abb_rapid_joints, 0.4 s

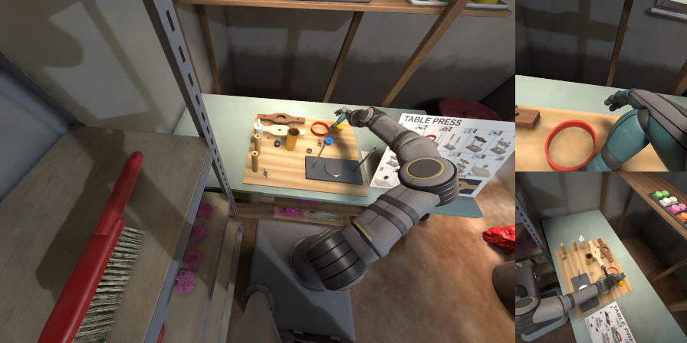R joints -126 -63 -124 75 -32 22 23, 664 -107 896, 21 52 -83, 93 -37 0, 81, tips 13 -18 99, 18 97 99, 3 98 101. Torso joints 512. Base. Camera 7 166 1468, 51 6 -86, 12 -99 0
MoveAbsJ [-126.2,-62.7,-123.9,74.9,-32.1,22.0,23.2], vmax, fine, tool0;
g_MoveTo 80.6;
Set_thumb [12.9,-18.0,98.7];
Set_index [17.7,96.8,99.3];
Set_middle [3.3,97.6,100.8];
Set_torso [512.0];
Set_base [0.0,0.0,0.0];

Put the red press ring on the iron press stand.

MoveAbsJ [-131.7,-66.9,-128.1,72.3,-33.6,17.6,24.8], vmax, fine, tool0;
Set_thumb [12.8,-18.2,98.5];
Set_index [17.6,97.0,99.2];
Set_middle [3.3,98.3,100.5];
Set_base [-0.1,0.0,0.0];
